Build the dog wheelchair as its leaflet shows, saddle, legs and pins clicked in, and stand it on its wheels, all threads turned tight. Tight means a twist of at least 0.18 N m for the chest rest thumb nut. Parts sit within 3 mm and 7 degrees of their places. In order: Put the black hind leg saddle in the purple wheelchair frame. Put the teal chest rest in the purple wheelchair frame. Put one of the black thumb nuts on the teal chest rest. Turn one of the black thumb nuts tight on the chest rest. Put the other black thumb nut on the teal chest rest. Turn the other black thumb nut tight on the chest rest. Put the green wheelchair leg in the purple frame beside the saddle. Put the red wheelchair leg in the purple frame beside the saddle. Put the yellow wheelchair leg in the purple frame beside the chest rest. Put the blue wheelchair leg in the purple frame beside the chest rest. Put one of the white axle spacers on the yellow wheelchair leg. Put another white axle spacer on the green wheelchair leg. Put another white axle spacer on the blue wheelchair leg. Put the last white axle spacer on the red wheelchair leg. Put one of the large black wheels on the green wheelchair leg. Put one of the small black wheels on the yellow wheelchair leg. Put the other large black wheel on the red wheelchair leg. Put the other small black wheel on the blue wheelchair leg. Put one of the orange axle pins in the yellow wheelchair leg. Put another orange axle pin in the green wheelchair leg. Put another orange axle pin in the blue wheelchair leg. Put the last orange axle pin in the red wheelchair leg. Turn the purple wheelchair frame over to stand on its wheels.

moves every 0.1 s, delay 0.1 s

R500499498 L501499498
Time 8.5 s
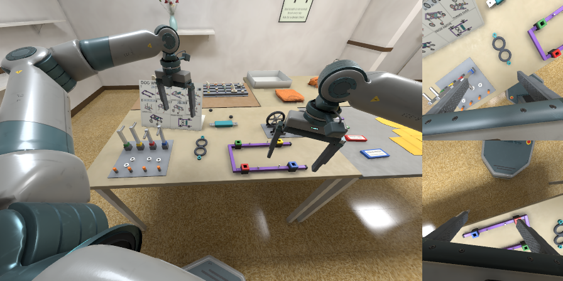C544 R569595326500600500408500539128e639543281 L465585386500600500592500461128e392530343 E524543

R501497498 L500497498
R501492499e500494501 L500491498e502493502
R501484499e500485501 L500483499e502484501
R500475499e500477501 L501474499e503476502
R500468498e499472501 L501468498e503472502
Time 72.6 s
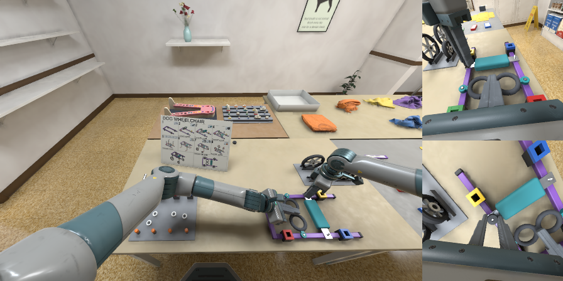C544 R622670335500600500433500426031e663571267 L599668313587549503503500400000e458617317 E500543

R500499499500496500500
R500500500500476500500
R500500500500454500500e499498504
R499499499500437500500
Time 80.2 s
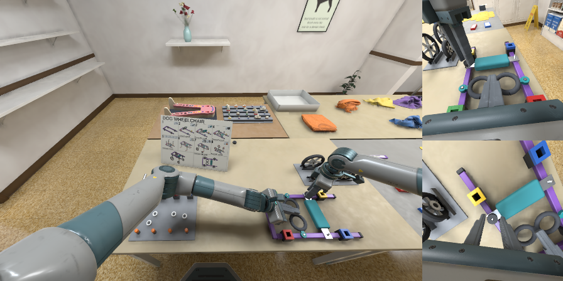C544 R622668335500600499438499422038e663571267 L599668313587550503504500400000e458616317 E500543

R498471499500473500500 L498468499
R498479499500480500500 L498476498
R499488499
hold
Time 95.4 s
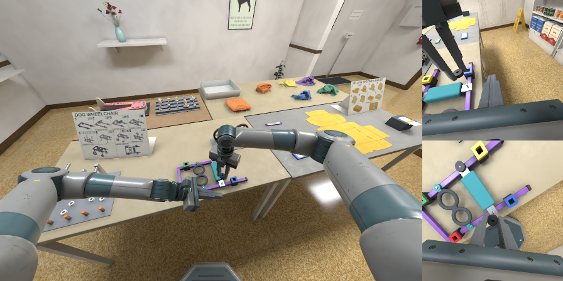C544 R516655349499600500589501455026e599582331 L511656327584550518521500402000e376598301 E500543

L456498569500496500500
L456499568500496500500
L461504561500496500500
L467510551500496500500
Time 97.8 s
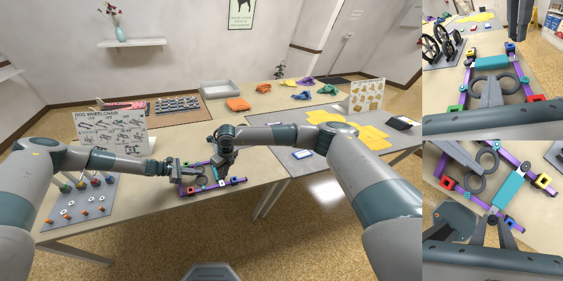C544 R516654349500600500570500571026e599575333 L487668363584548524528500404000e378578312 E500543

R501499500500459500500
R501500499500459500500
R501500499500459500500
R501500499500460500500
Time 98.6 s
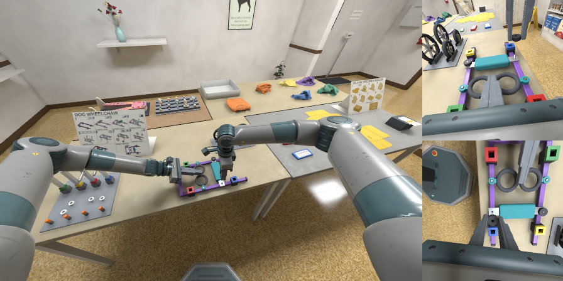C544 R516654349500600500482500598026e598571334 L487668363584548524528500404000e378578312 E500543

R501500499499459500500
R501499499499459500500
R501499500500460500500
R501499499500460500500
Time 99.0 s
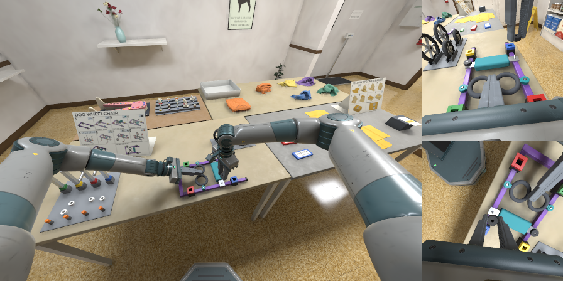C544 R516654349500600500434500575026e598568335 L487668363584548524528500404000e378578312 E500543

R501500499500459500500e498491502
R501500499500459500500
R500501500500461500500
R500505500500464500500
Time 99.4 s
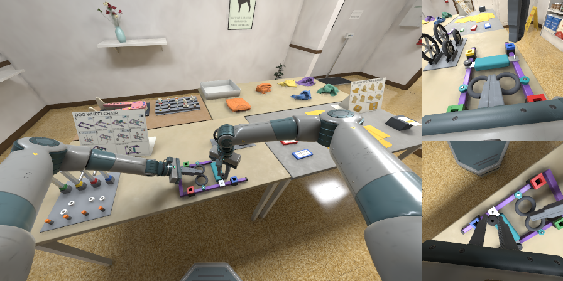C544 R516655349500600500409500542026e597566335 L487668363584548524528500404000e378578312 E500543

R500513500499471500500
R501521499500479500500
R501524499500488500500
R501523499501494500500
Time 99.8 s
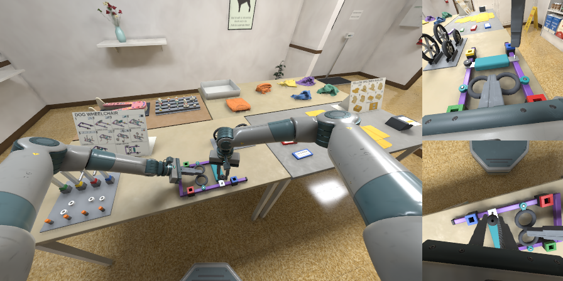C544 R516660349501600500400501509026e596568335 L487668363584548524528500404000e378578312 E500543

R501515500
hold
hold
R501500499
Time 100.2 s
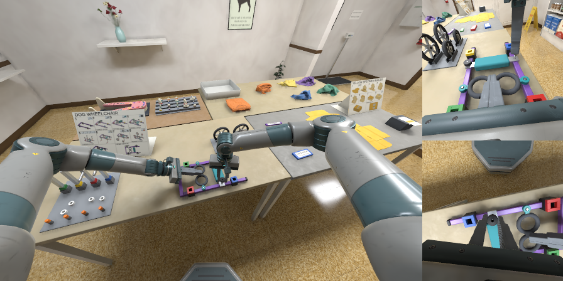C544 R516664349500600500400500507026e596571335 L487668363584548524528500404000e378578312 E500543

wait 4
R502500500
hold
hold
hold
R501499500
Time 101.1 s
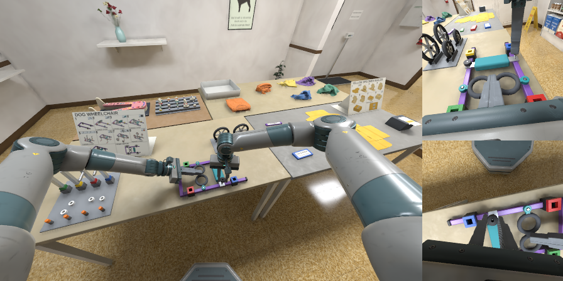C544 R517665349500600500400500507026e596571335 L487668363584548524528500404000e378578312 E500543

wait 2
R500500499499500501500
R499502498
R499504498
R499505499
R500507499
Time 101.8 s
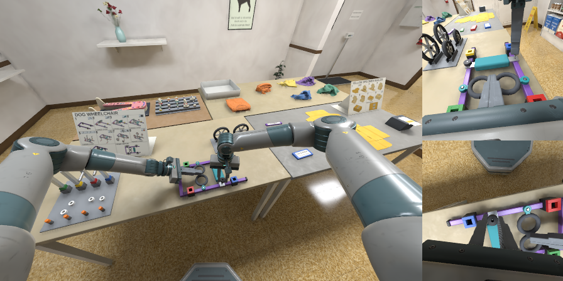C544 R516665349500600499400500507026e596571335 L487668363584548524528500404000e378578312 E500543

R500508499
R501507499
hold
hold
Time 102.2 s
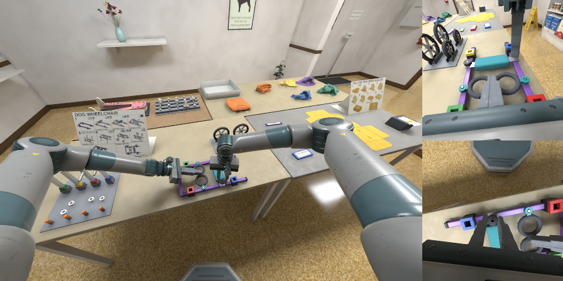C544 R516668349500600499400500507026e596573335 L487668363584548524528500404000e378578312 E500543

hold
R501503500
R500506500500503500500
R500506500500523500500
R500503499500545499500
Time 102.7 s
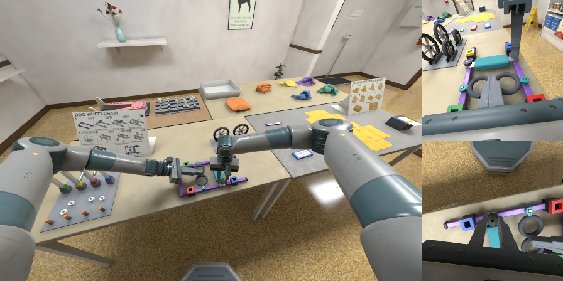C544 R516669349500600499400500508026e596574335 L487668363584548524528500404000e378578312 E500543

R501501499500561499500
R501500499500568500500
R501500499500570499500e502513496
R501500499500570499500
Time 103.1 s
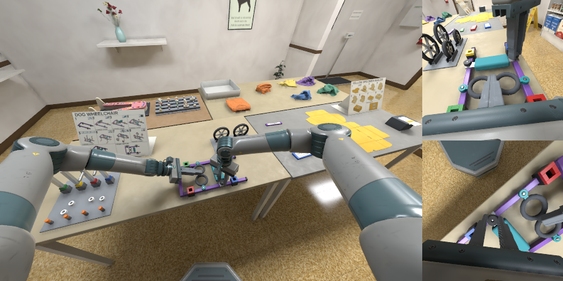C544 R516670349500600499422500563026e596578333 L487668363584548524528500404000e378578312 E500543

R501500499500570499500
R501500499500570499500
R501500499499570500500
R501500499499571500500
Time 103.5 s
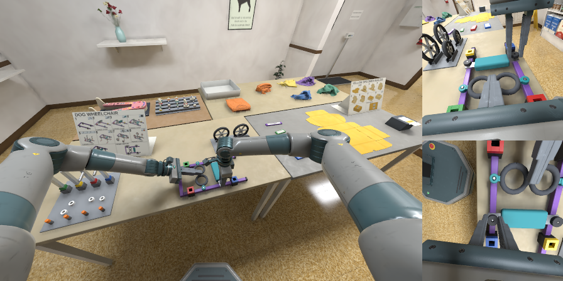C544 R516670349500600500493500600026e597583332 L487668363584548524528500404000e378578312 E500543

R501500498499571500500
R501500498499571500500e500515495
R501500498499570500500
R501500498499570500500
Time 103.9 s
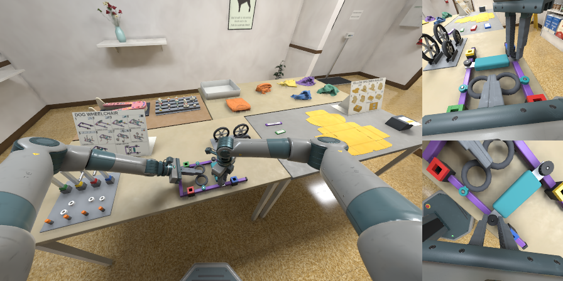C544 R516670349500600500569500572026e598589329 L487668363584548524528500404000e378578312 E500543

R501500498499570500500
R501499498499570500500
R501499498499570500500
R501499498499570500500
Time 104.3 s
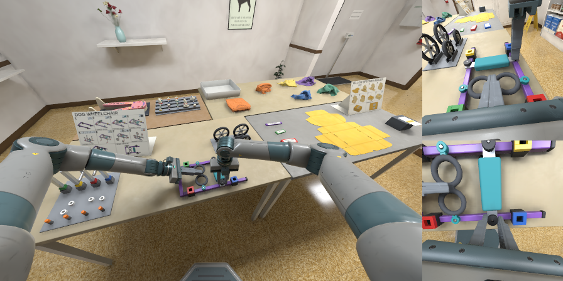C544 R516670349500600500600500499026e598594327 L487668363584548524528500404000e378578312 E500543

R501499498499570500500
R500499498499570499500
R500499498499571499500
R500499498499567499500e494519491
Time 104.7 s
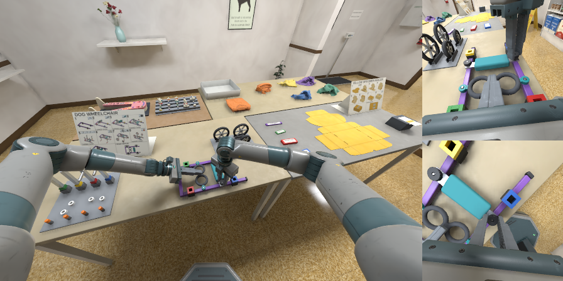C544 R516670349500600500567500426026e598602324 L487668363584548524528500404000e378578312 E500543

R500499498500548500500
hold
hold
hold
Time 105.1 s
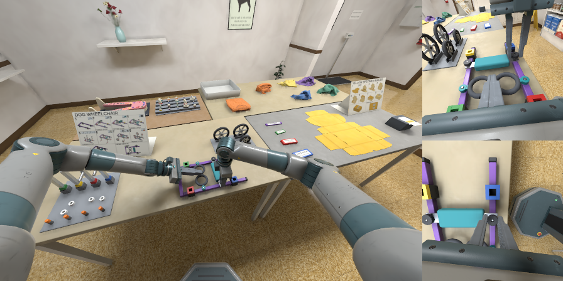C544 R516670349500600500512500401026e597607321 L487668363584548524528500404000e378578312 E500543

R500499498499500500500
hold
hold
R500499498499499500512
hold
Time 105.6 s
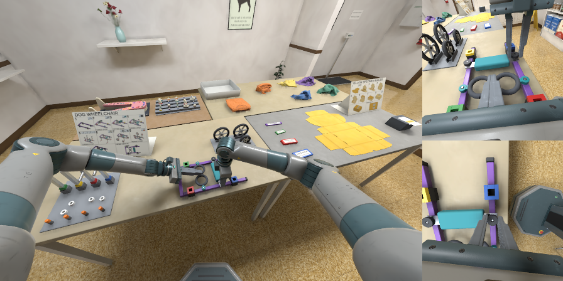C544 R516670349500600500510500400026e597607321 L487668363584548524528500404000e378578312 E500543

hold
hold
R500500500500487500500
R499500500500463500500
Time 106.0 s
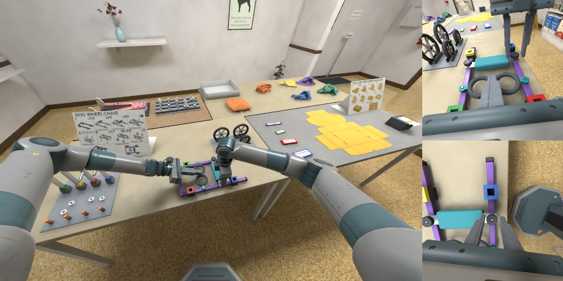C544 R516670349500600499511499401038e596607321 L487668363584548524528500404000e378578313 E500543

R499499500500441501500
R500499500500429501500
R500499500500426501500
R501500499500425501500e502476511
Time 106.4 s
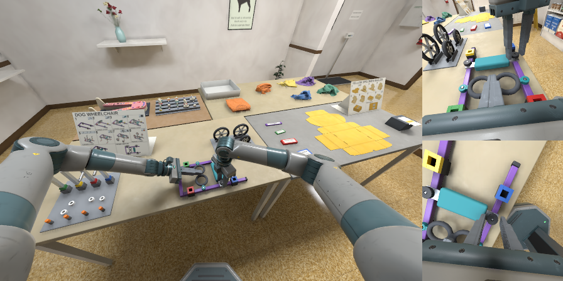C544 R516670349500600499561499421038e597603324 L487668363584548524528500404000e378578313 E500543

R500500499500425501500
R501499499500425501500
R501499499500425501500
R501499500500424501500
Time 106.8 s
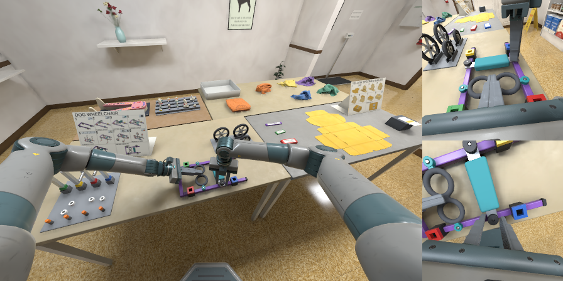C544 R516670349500600499600500496038e597595327 L487668363584548524528500404000e378578312 E500543

R501499500500424501500
R500499500500424501500
R500499500500425501500e498480508
R500500500500425501500
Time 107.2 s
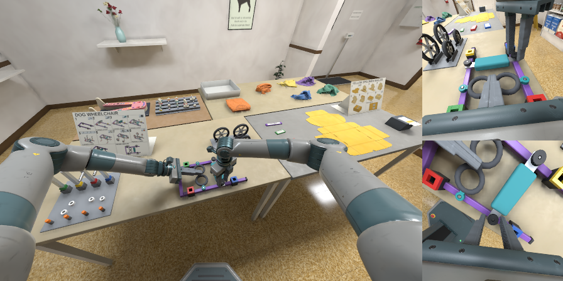C544 R516670349500600499566501575038e598589330 L487668363584548524528500404000e378578313 E500543

R500500500500426501500
R501499499500426501500
R500499499500427500500
R501499499500428500500
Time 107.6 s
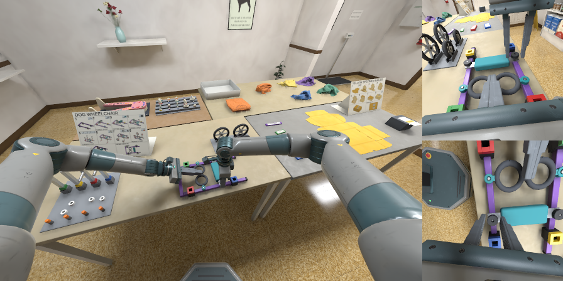C544 R516670349500600499484501599038e597582332 L487668363584548524528500404000e378578312 E500543

R500499500500428500500
R501500499500428501500e496485505
R501500499500428501500
R501500499500428501500
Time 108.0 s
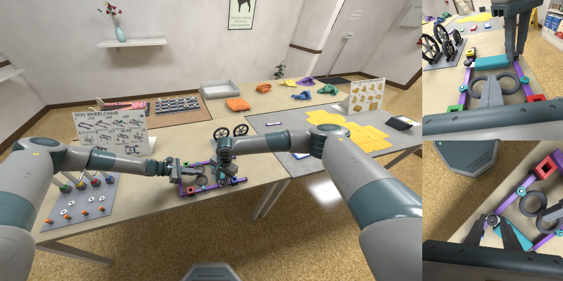C544 R516670349500600500416500553038e596577334 L487668363584548524528500404000e378578312 E500543

R501499500500428500500
R500499500500429500500
R500499500500429500500
R500499499500428500500
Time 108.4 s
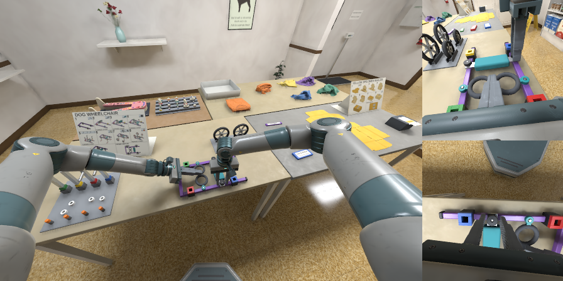C544 R516670349500600500404500472038e594573335 L487668363584548524528500404000e378578312 E500543

R501499499500430500500e494487504
R501499499500449500500
R501500500500472500462
R501500500
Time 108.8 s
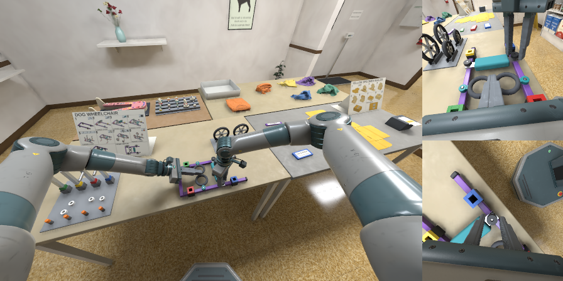C544 R516670349500600499455499411038e593568336 L487668363584548524528500404000e378578312 E500543

hold
hold
R500499499500503501500
R500499499500522500500
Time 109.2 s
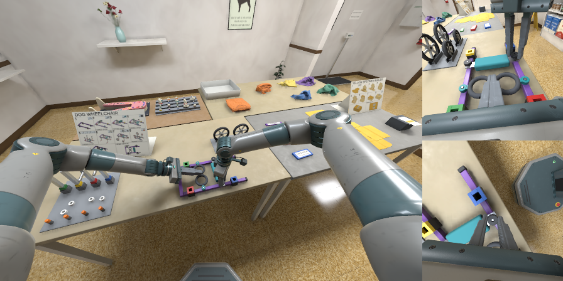C544 R516670349500600499460500409026e592568336 L487668363584548524528500404000e378578312 E500543

R500499499500544500500
R500499499500562500500
R500499499500569500500
R500499499500572500500e503512497
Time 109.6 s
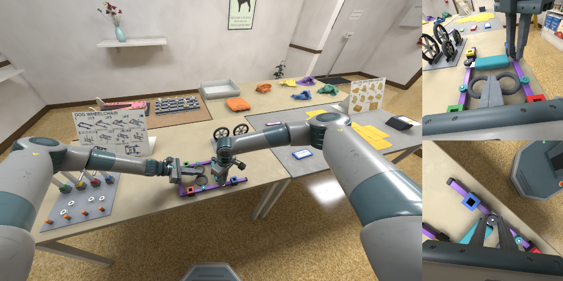C544 R516670349500600500427500432026e593570336 L487668363584548524528500404000e378578312 E500543

R500499499500572500500
R500499499500572500500
R500499499500572500500
R500499499500572500500
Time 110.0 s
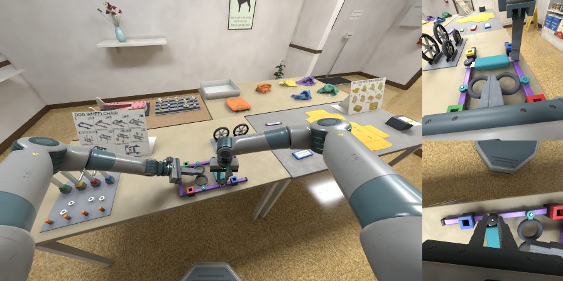C544 R516670349500600500400500509026e595574335 L487668363584548524528500404000e378578312 E500543

R500499499499572499500e502513496
R500499499499572500500
R500499499499572499500
R500499499500572499500
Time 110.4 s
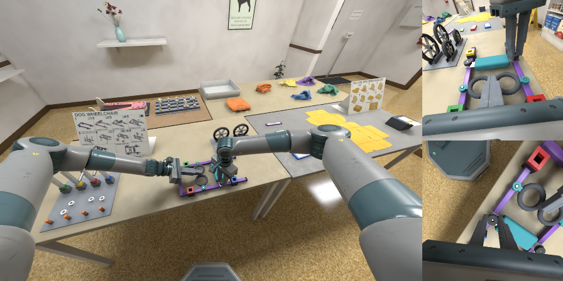C544 R516670349500600500440500580026e596579333 L487668363584548524528500404000e378578312 E500543

R500499499500572499500
R500499499500572500500
R500499499500572500500e501515495
R500499499500572500500
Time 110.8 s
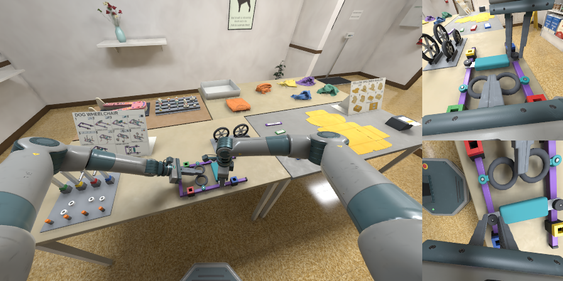C544 R516670349500600500521500598026e597585331 L487668363584548524528500404000e378578312 E500543

R500499499500572500500
R500499499500572500500
R500499499500572500500
R500499499500572499500
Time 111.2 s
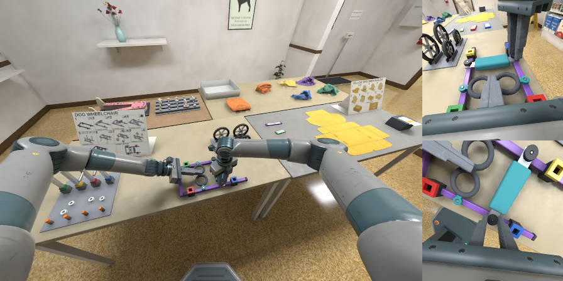C544 R516670349500600500587500550026e598590329 L487668363584548524528500404000e378578312 E500543

R500499499499573499500
R500499499499572499500e497518493
R500499499500572500500
R500499499500572499500
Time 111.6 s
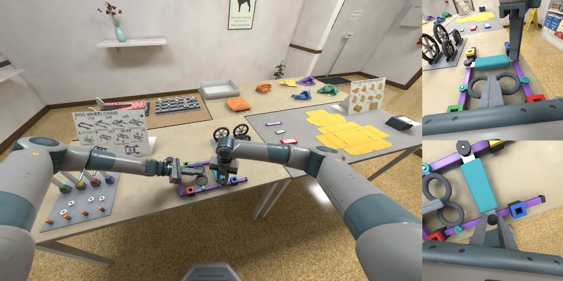C544 R516670349500600499591500458026e598599325 L487668363584548524528500404000e378578312 E500543

R500499499500572499500
R500499499500572499500
R500499499500570499500
R500499499500551500500
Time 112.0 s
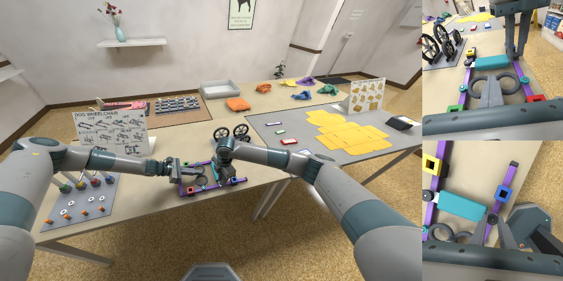C544 R516670349500600500539500408026e597604323 L487668363584548524528500404000e378578312 E500543

R500499499499528500500
hold
hold
hold
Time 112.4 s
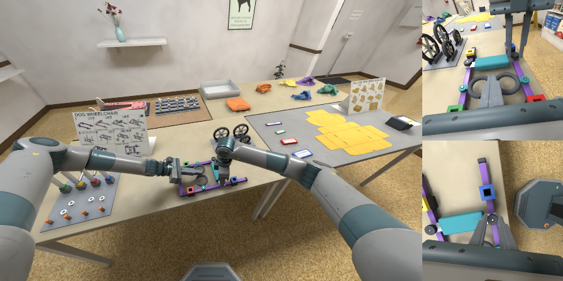C544 R516670349500600500495500400026e596609321 L487668363584548524528500404000e378578312 E500543

R500499499500501500512
hold
hold
hold
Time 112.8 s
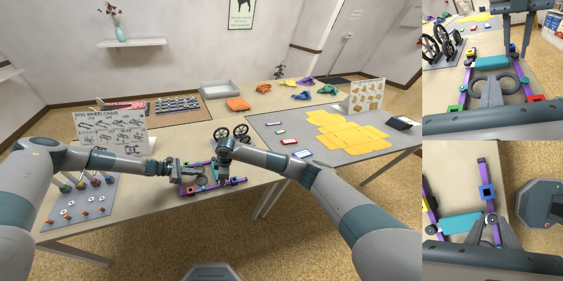C544 R516670349500600500494500400038e596609321 L487668363584548524528500404000e378578313 E500543

R501500500499497500500
R501500500499479500500e502489506
R501500500500456500500
R501499500500439501500
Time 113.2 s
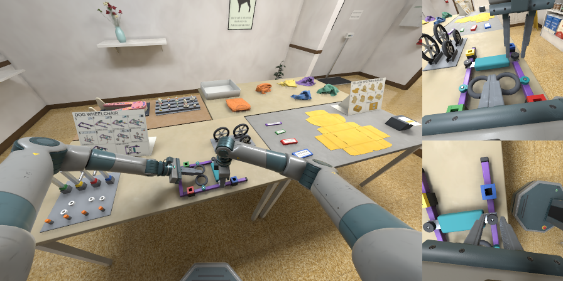C544 R516670349500600499506499400038e596608321 L487668363584548524528500404000e378578313 E500543

R500499499500431501500
R500499499500429501500
R500499499500428501500
R501500500500428501500
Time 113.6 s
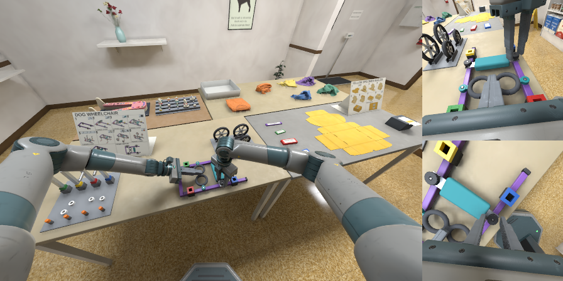C544 R516670349500600499582500443038e597599325 L487668363584548524528500404000e378578313 E500543

R501499500500428501500
R501500500500428501500
R501499499500429500500e499479509
R500499500500429501500
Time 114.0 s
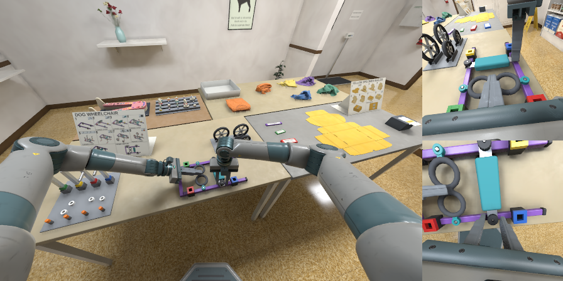C544 R516670349500600499599500514038e598594328 L487668363584548524528500404000e378578313 E500543

R500499499500429501500
R500499499500428501500
R501499500500428501500
R501500500500428500500
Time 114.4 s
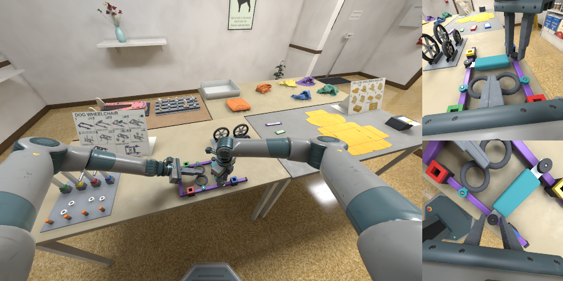C544 R516670349500600500556500583038e597588330 L487668363584548524528500404000e378578313 E500543

R501500500500428500500e497482507
R500499499500428501500
R500499499500428501500
R500499499499429501500
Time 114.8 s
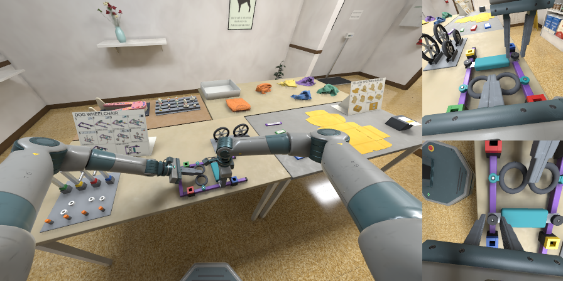C544 R516670349500600500475500597038e597582332 L487668363584548524528500404000e378578313 E500543

R501500500500429500500
R500500500500429500500
R501500499500428500500
R500499499500428501500e495484505
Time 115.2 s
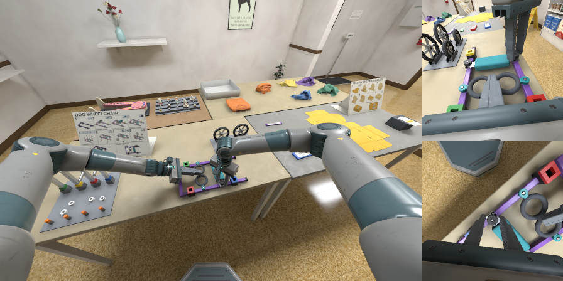C544 R516670349500600500407500537038e595576334 L487668363584548524528500404000e378578312 E500543

R501499499500428501500
R501499500500428501500
R501499500500428500500
R501500500500428500500
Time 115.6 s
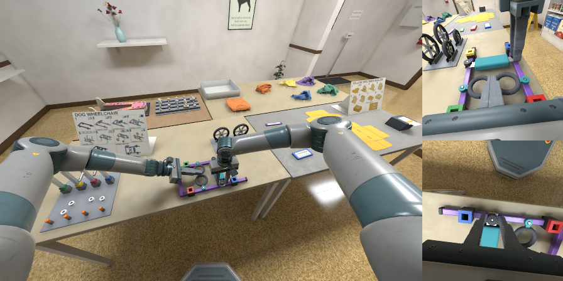C544 R516670349499600499406499465038e594572335 L487668363584548524528500404000e378578312 E500543

R500499499500431500500
R500499499500450500500
R500500499500472500462
R501500500
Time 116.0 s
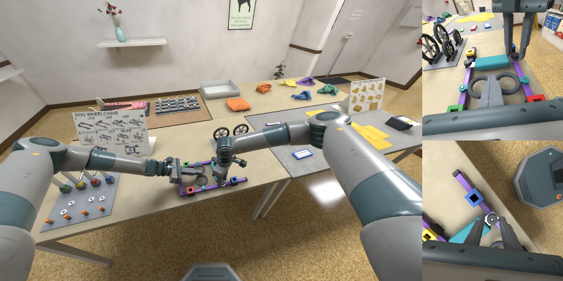C544 R516670349500600499455499411027e593568336 L487668363584548524528500404000e378578312 E500543

hold
hold
R501500500500503500500
R501500500500522500500
